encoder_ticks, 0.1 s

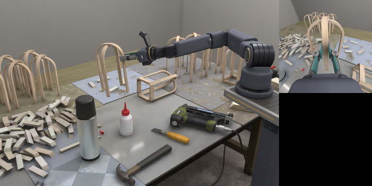R joints 31 93 83 118 8 -49 84, 615 291 306, 76 60 -24, 62 -78 0, 16. Camera -546 820 736, 80 -42 -44, -47 -88 -1
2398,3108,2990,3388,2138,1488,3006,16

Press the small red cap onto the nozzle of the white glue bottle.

2449,3125,2999,3462,2093,1365,3029,0
